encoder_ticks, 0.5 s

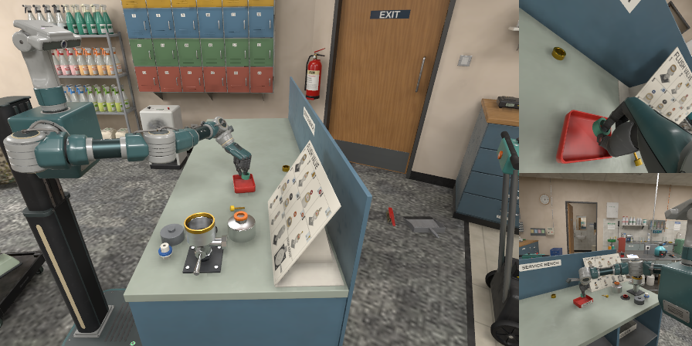R joints 84 -18 -95 48 48 -87 85, 622 206 67, -1 -12 -99, 96 -29 3, 0, tips 15 37 124, 17 52 125, 6 45 63, -10 43 56, -22 42 51. Torso joints 693. Base. Camera 701 -906 648, -1 89 -46, 100 0 -1
3001,1838,967,2597,2597,1058,3018,0,15,37,124,17,52,125,6,45,63,-10,43,56,-22,42,51,693,0,0,2048

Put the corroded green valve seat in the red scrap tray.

2942,1816,982,2535,2547,1093,2999,0,16,42,122,18,46,123,6,45,63,-10,43,56,-21,42,51,693,0,0,2048
